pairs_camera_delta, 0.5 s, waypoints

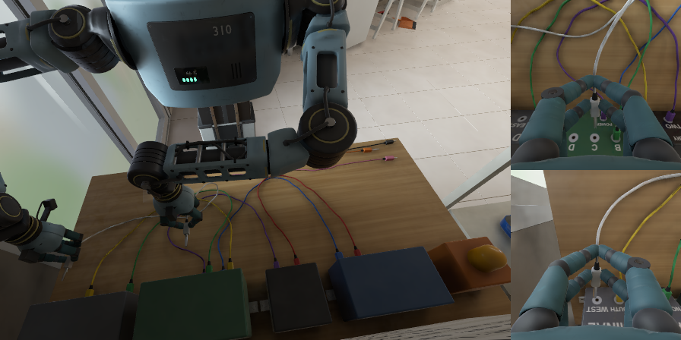R -480 212 603, 3 58 81, 99 -13 5, 0, tips 19 -2 131, 19 8 132, -19 12 130, -19 -11 130. L -175 122 590, 4 58 81, 99 -13 5, 0, tips 18 1 131, 19 -8 132, -19 -13 130, -19 10 130. Base. Camera 674, -4 -59 -81

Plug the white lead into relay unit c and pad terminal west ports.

R: position x=-1 y=-3 z=+1 rotation rx=-0.2 ry=+0.0 rz=+0.0 thumb thumb_x=+0 thumb_y=+27 thumb_z=-19 index index_x=+0 index_y=-40 index_z=-32 middle middle_x=+0 middle_y=-37 middle_z=-26 ring ring_x=+0 ring_y=+36 ring_z=-26 | L: position x=-1 y=-4 z=+1 rotation rx=-0.2 ry=+0.0 rz=+0.0 thumb thumb_x=+0 thumb_y=-27 thumb_z=-20 index index_x=+0 index_y=+39 index_z=-32 middle middle_x=+0 middle_y=+36 middle_z=-26 ring ring_x=+0 ring_y=-35 ring_z=-26 | base forward=+10 left=+0 turn_left=+0.0
